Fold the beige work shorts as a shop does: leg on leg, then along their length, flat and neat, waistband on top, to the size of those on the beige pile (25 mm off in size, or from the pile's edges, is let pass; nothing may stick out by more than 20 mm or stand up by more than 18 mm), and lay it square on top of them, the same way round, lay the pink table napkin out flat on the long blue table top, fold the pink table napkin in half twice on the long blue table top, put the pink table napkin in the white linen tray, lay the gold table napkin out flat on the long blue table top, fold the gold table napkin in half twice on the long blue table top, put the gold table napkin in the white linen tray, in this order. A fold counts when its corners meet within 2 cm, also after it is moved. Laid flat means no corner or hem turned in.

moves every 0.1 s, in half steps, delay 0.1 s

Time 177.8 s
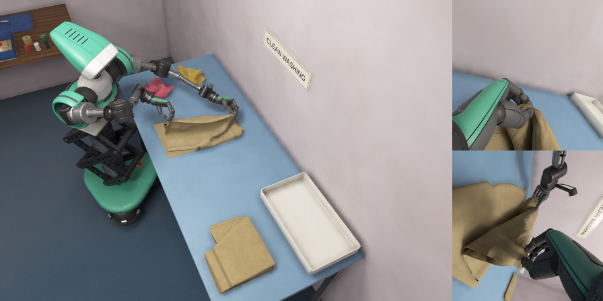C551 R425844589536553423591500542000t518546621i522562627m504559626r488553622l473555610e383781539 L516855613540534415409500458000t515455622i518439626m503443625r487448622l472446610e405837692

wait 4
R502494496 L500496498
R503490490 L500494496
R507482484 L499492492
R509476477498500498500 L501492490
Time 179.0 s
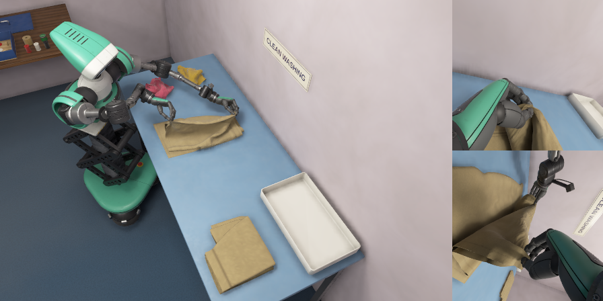C551 R428838582536552423591500542000t518546621i522562627m504559626r488553622l473555610e380776532 L517853610539534415409500458000t515455622i518439626m503443625r487448622l472446610e406837690

R514468465498500498500 L503486484498500498500
R512470465 L503490484
R514466465 L505488486
R514466465498502500500 L503486484498500500500
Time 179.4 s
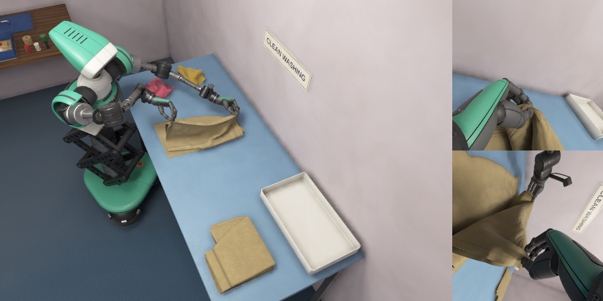C551 R431831575536551422591500542000t518546621i522562627m504559626r488553622l473555610e376773525 L517850607540533414409500458000t515455622i518439626m503443625r487448622l472446610e407836687

R514468465 L503488484
R514470465498500498500 L503486484
R516470463 L503488484498498498500
R516472461498500498500 L503488482e509500489
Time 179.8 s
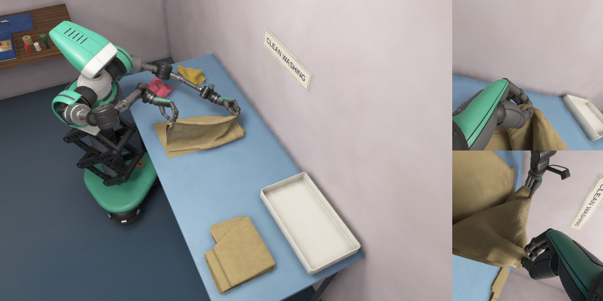C551 R434824567536551422591500542000t518546621i522562627m504559626r488553622l473555610e371770518 L518847603540532414409500458000t515455622i518439626m503443625r487448622l472446610e409836685

R514474461 L505490482e511496489
R514474461498500498500 L505490482e509496487
R516472461 L503488480e507498486
R514476461498500498500 L503490480e507498484
